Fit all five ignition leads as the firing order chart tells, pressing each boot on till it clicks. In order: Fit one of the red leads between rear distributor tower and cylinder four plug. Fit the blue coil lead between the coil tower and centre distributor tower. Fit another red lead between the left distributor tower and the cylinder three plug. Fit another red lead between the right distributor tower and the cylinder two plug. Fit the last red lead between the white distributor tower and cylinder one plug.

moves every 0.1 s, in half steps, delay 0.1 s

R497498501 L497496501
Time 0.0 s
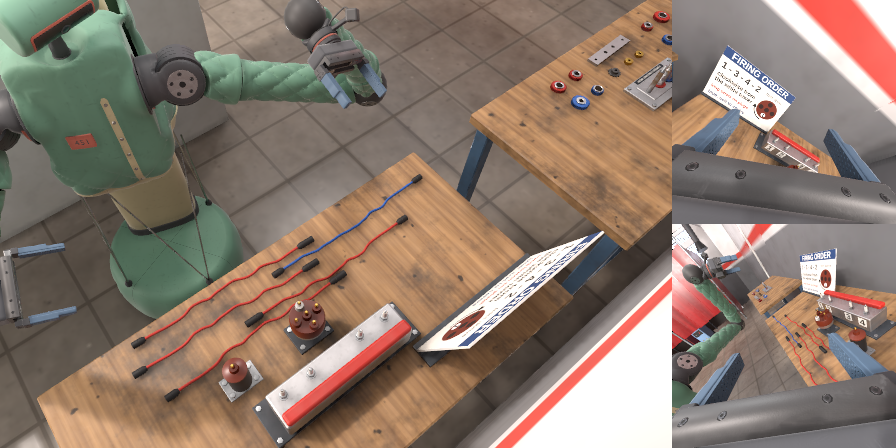C559 R377714351588529538529529409110e269806351 L515690439557532425436461434110e522774540

B499502500
L497496503 B497507500
B495514500
B492522501
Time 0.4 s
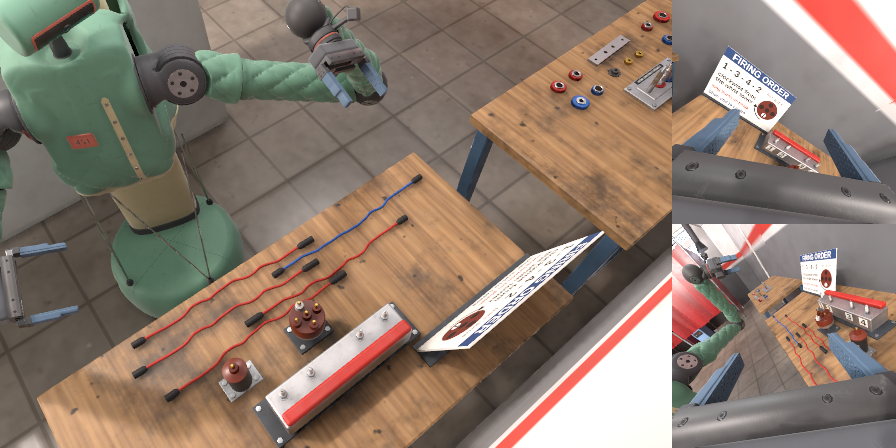C559 R380714354588529538529529409110e272806353 L518689442557532425436461434110e524775542

B489529501
B487534501
B485540502
B483545502
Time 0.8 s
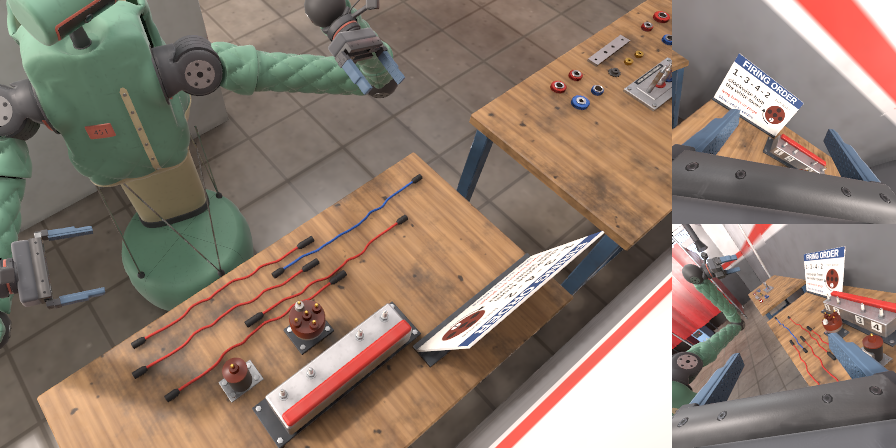C559 R394714365588529538530529409110e284806363 L531689454558532425436460434110e536775552

B481550502
B479554502
B479555502
B478557502
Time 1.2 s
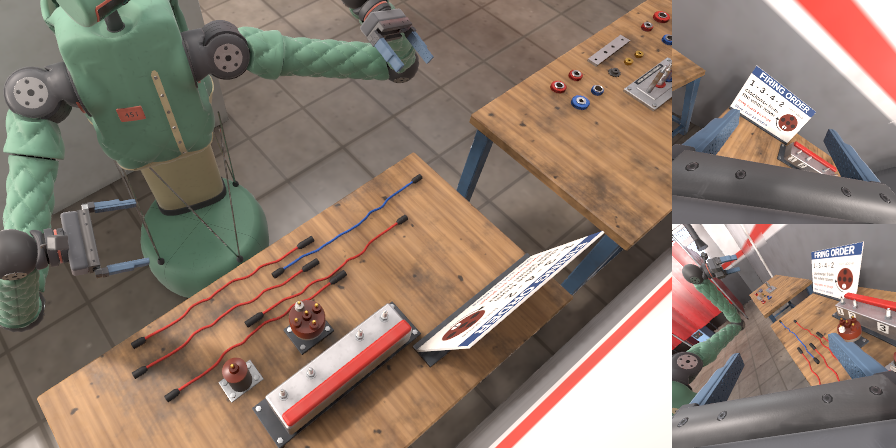C559 R413714382588529539530529409110e302806379 L549690472558532425437460434110e553775570

B478559503
B478559503
B479556502
B479556502
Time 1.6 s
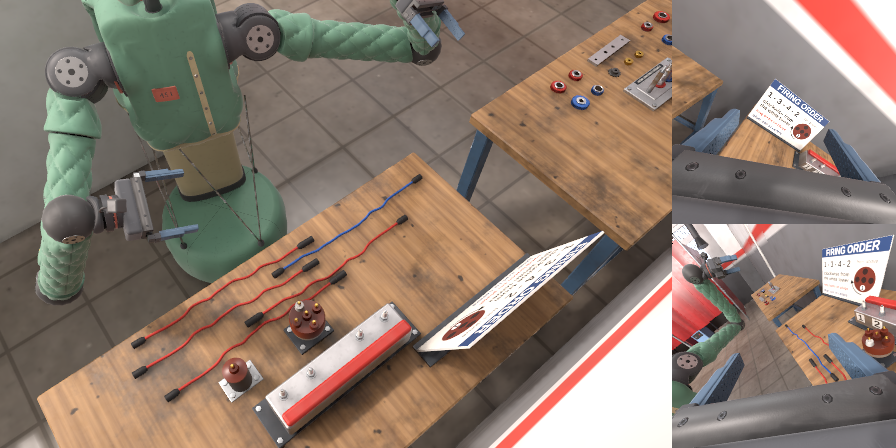C559 R431714398587529539531529409110e323806397 L567690489559532426437460433110e573774589

R495496502 B480551502
B481549502
B483545502
B486539502
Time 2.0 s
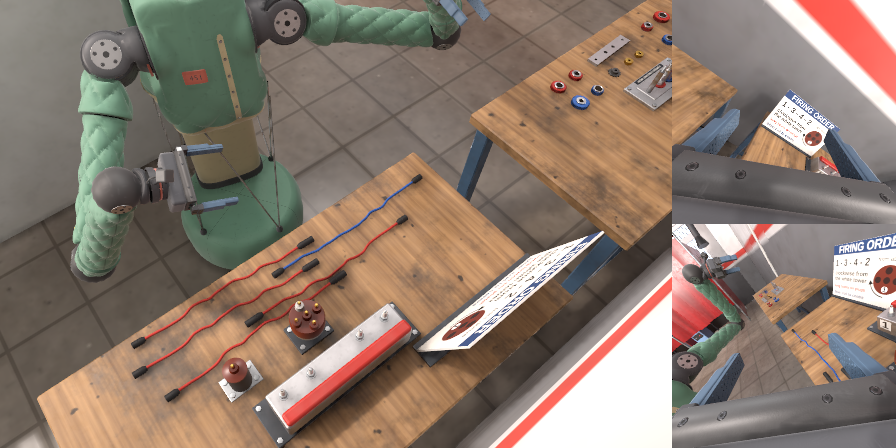C559 R448714414587529540531529410110e340806412 L583689505559532426437460433110e589774606

B488533501
B490526501
B492519501
B495512501
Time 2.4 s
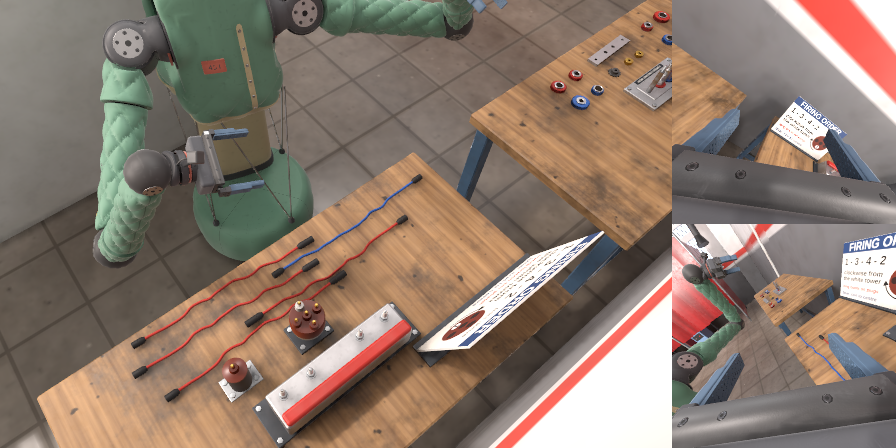C559 R458714423587529540532529410110e349806420 L593690514559532426438460433110e598773615

hold
hold
hold
hold
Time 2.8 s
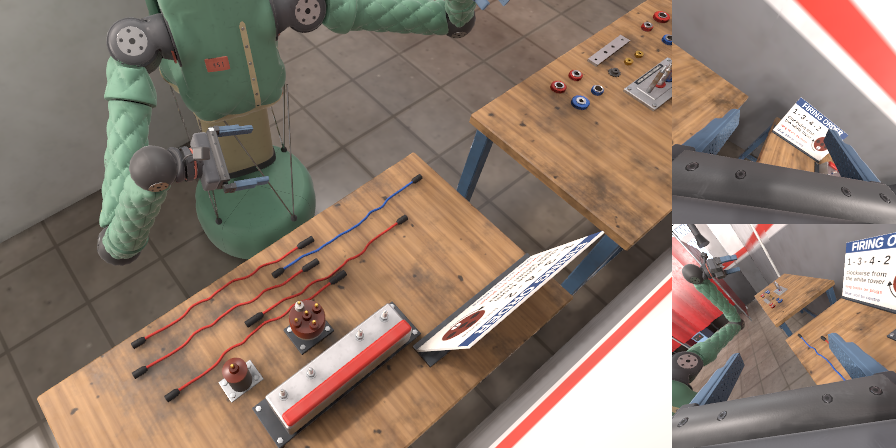C559 R458714423587529540532529410110e351806421 L593689515559532426438461432110e599774616

hold
hold
R497498501 L497496501
L496494494498500499500
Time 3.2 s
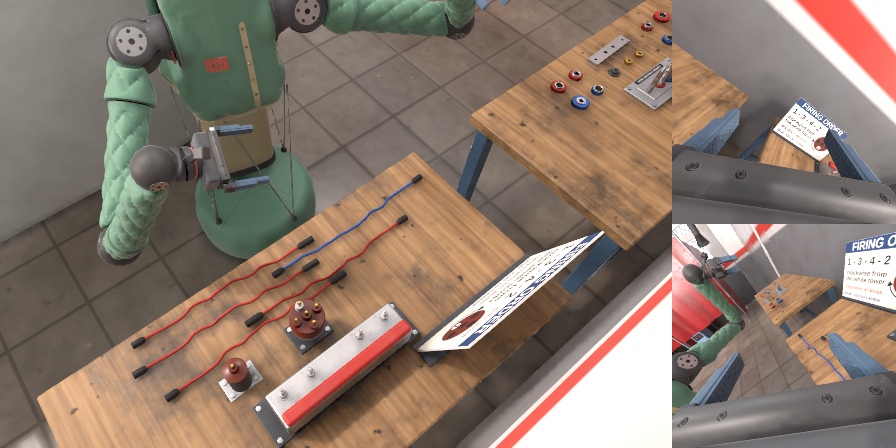C559 R459714424587529540532529410110e351806421 L594690515559532426438460432110e599774616

L498494488496500500500
L501492483495502502500
L501492477493502501500e502502486
L502490470490502502500e503506482
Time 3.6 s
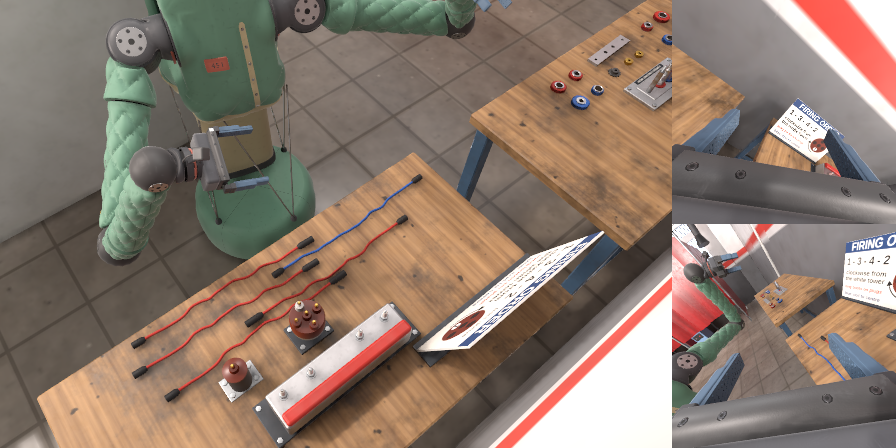C559 R459714423587529540532529410110e351806421 L595689511559530425438457434110e599774615

L503490462488502503500e503506482
L505488457486502503500e503504482
L503488451484504502500e502504479
L503486447483504504500e505506478
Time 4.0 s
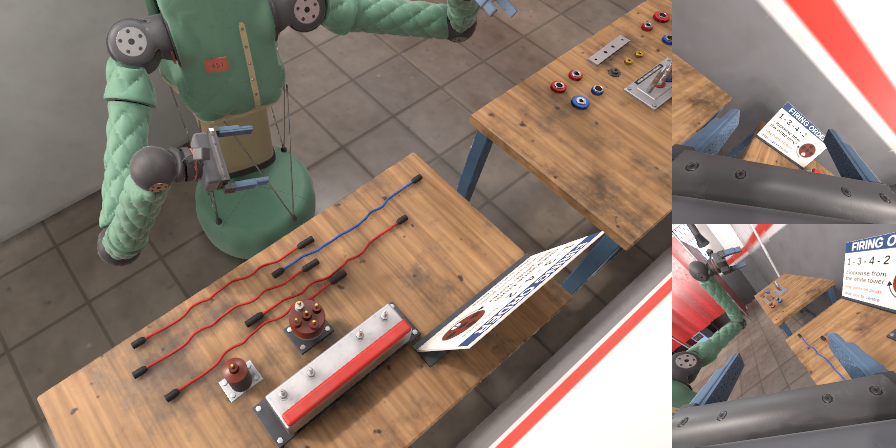C559 R459714423587529540532529410110e351806421 L596687500556523420438448441110e600774611

L504486441481506503500e504504476
L501486435480506502500e503502473
L499486430479506504500e504502469
L496486427479508504500
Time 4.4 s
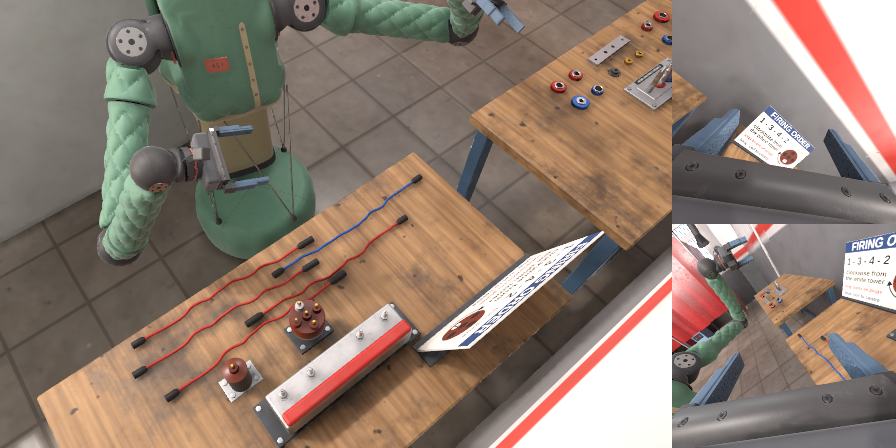C559 R459714423587529540532529410110e351806421 L597684485552513415437438452110e601774606

L493486421479510504500e506502461
L490486417479510504500e507498464
L486488416477512503500e505498463
L482490414478514501500e504500460
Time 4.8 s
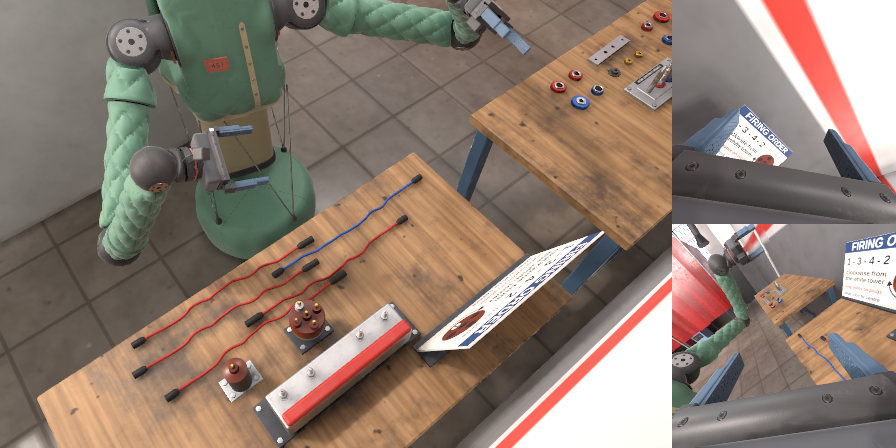C559 R459714423587529540532529410110e351806421 L595683467545501411436430468110e602772598

L477492412478514501500e504498454
L469492410478516501500e505494457
L462496410480518500500e505492457
L458500410481520498500e504490456
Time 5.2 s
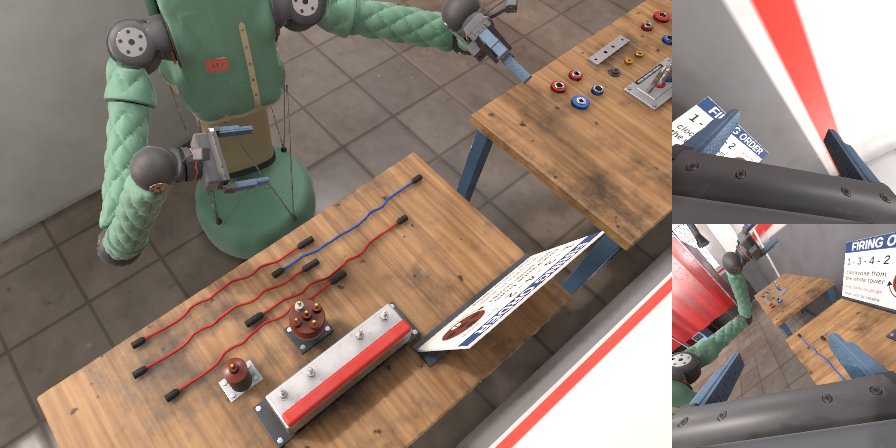C559 R459714423587529540532529410110e351806421 L589682447534487407434426486110e603770590

L453504411483522499500e505490459
L448508413485524500500e505486459
L442514417486526498500e503486453
L437520419486526496500e503484458
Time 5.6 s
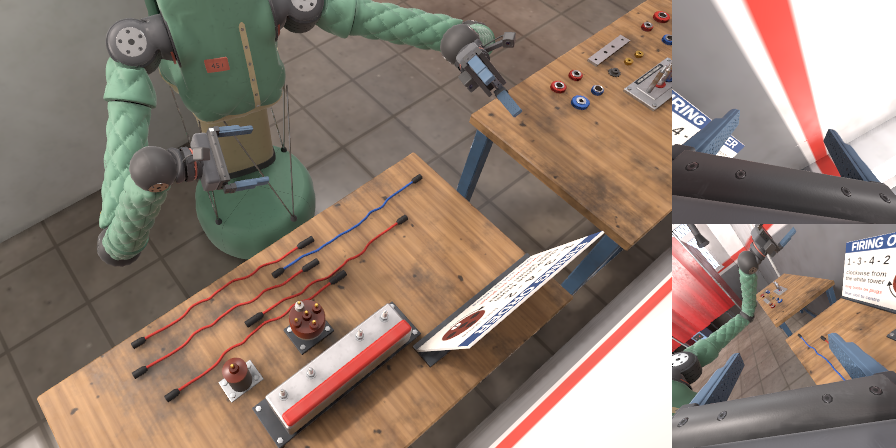C559 R459714423587529540532529410110e351806421 L580685430519477405434425504110e604766581

L432526421491528496500e503480458
L431528427493530495500e502478460
L428536434496530494500e502474460
L430542440498530495500e502474464
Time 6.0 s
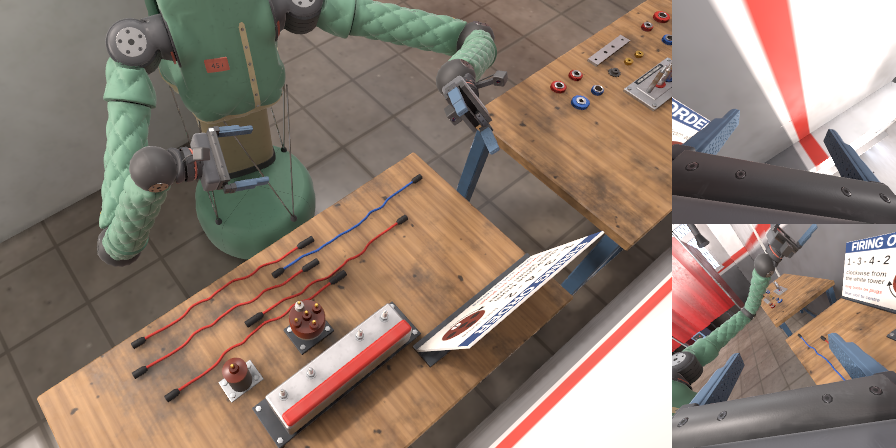C559 R459714423587529540532529410110e351806421 L563693412496472404434429524110e605760574

L430548446501530494500e500474463
L430554450503530493500e500468463
L433558458506530492500e501470468
L438564463508530492500e500472470
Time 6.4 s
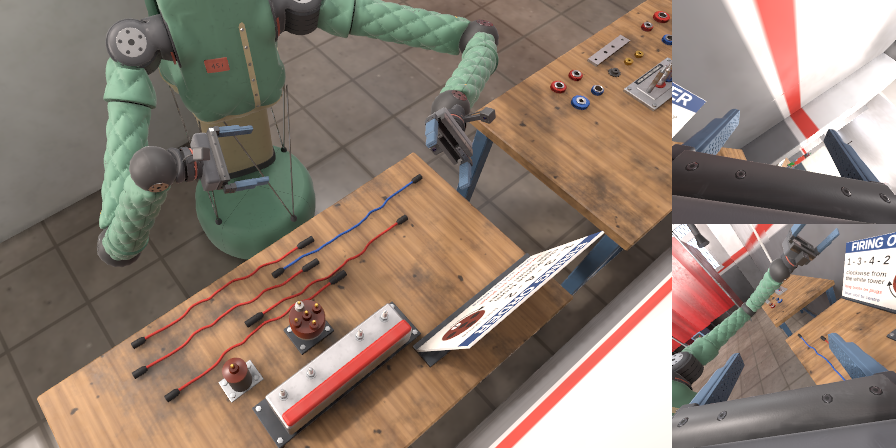C559 R459714423587529540532529410110e351806421 L549705402473474407438431537110e605754568

L442566469510530491500
L448566478512528492500
L452568484513526490500
L460568487515524491500e498470473
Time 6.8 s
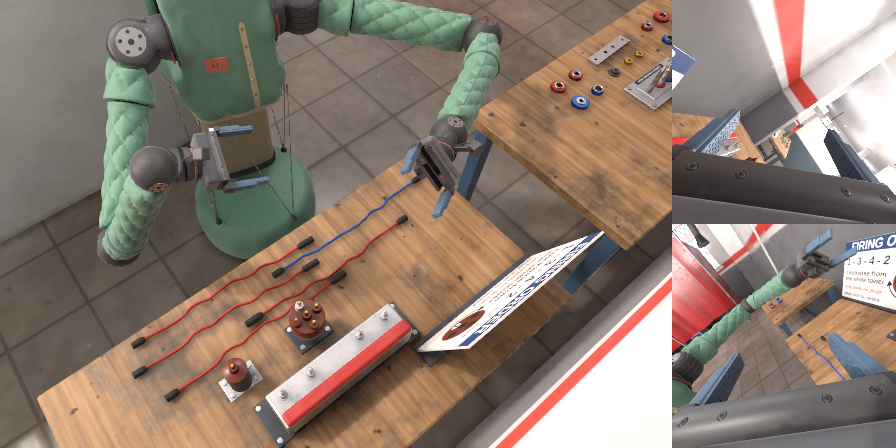C559 R459714423587529540532529410110e351806421 L540719397456483412441431543110e605747564

L465566491515522491500
L471564496517520492500
L476558501517518492500
L481556503514516493500
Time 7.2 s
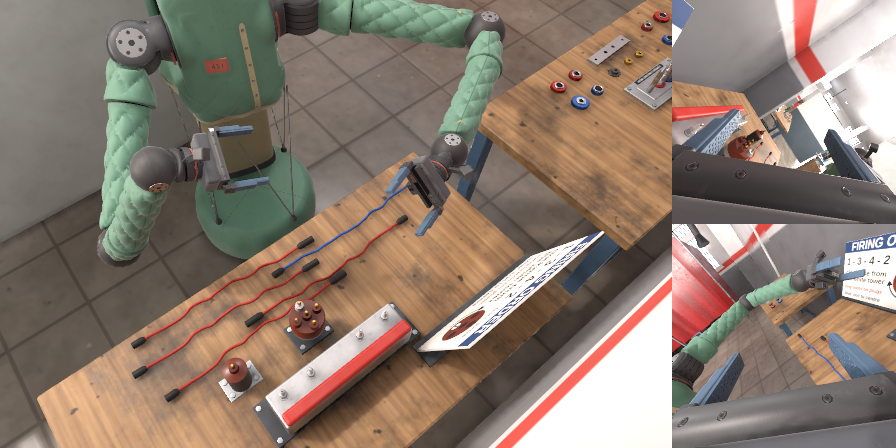C559 R459714423587529540532529410110e351806421 L534735396441497419444430544110e605741561

L485554504514514493500
L489546506514512493500
L491538505513510495500
L493532506510510496500
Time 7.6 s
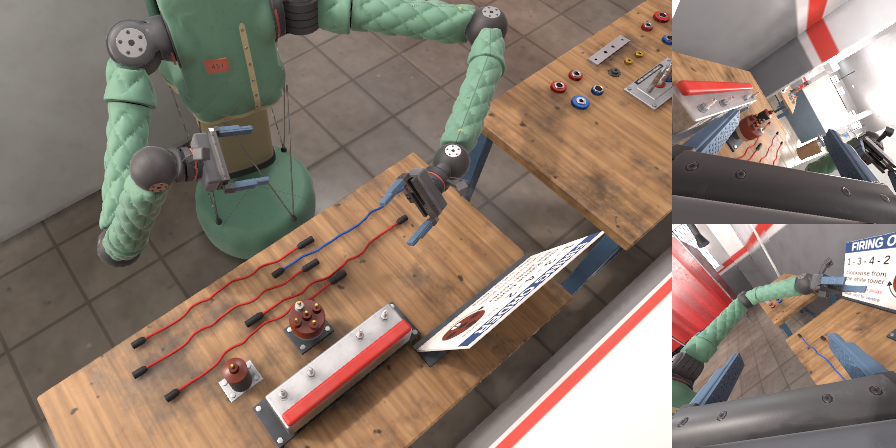C559 R459714423587529540532529410110e351806421 L532745397434507425445428542110e605737560

L495526507509508495500
L497520507506506496500
L496512505505502498500
L497506503503502499500
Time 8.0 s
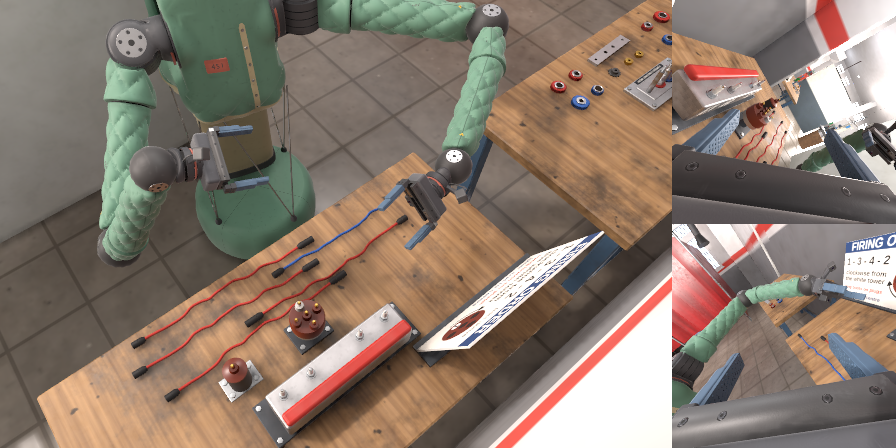C559 R459714423587529540532529410110e351806421 L532750398432511427445427541110e605735559

hold
hold
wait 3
L497494503
L497492503
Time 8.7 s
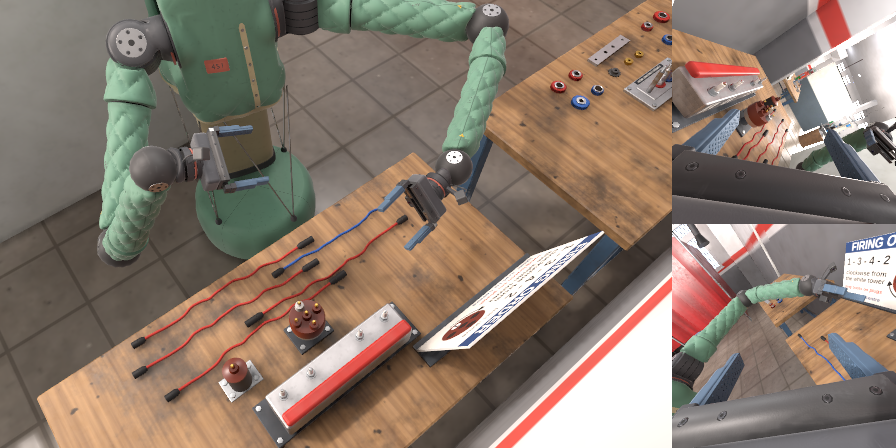C559 R459714423587529540532529410110e351806421 L532750398432511428445427541110e605735559

hold
hold
hold
R497506497498498504500 L502502512499500497500
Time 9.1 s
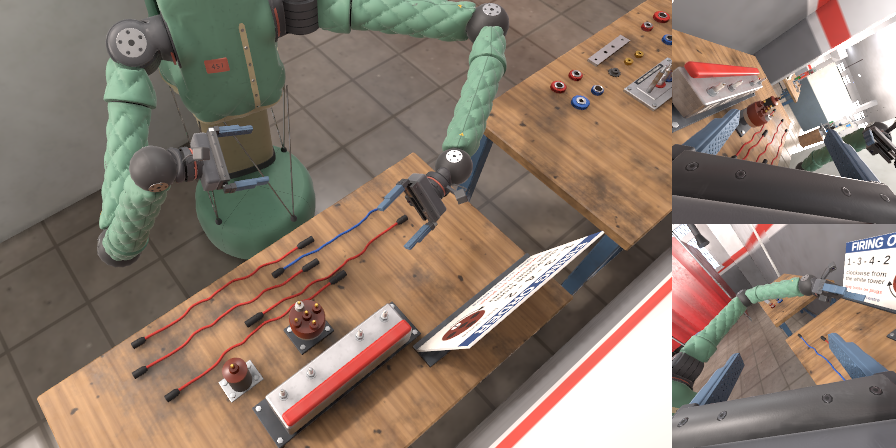C559 R459714423587529540532529410110e351806421 L532749398432511428445427541110e605735559

R498520490495494507490 L508510527496502494492
R497540481490490513500 L522522551493506491500
R497560471485486520481 L533532571490508487483
R498576460481480524500 L544542591487510484500
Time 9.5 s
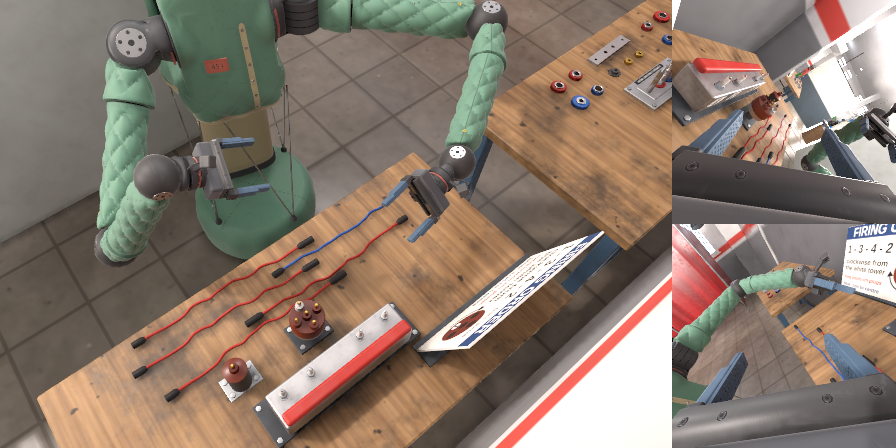C559 R459723419581540544535526410090e349804420 L537754408430512429442433546093e606738569

R496588453477478527491e495482491 L548548601486514481492
R494588452475478533500e486462483 L543550597491518476500
R494580454473480538494e461424468 L531546585497522471495
R487566455468480545500e450382455 L517540568509530465500
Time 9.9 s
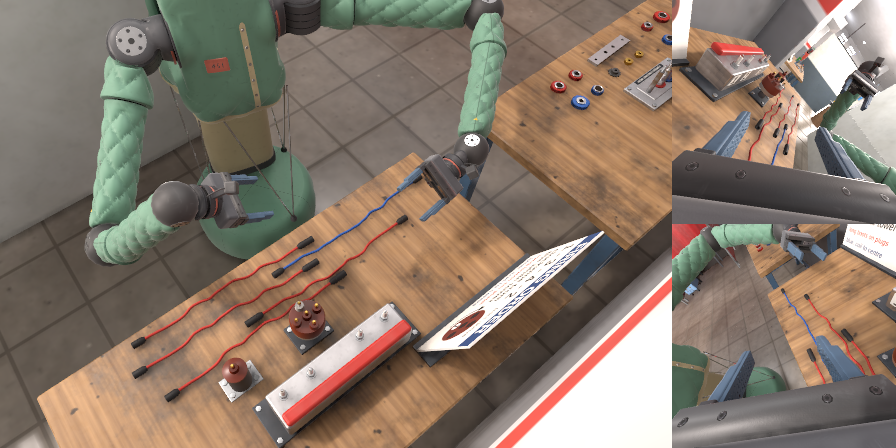C559 R459741409561565546544521413075e343795416 L546765427425520437438447558080e607741587

R481556457463482552494e478382456 L507536551521534457494
R482542460462484553500 L498530534528536451500
R485536463461484555494e533410468 L499528528532536446495
R486528468463486552500e513388471 L499524523533532449500
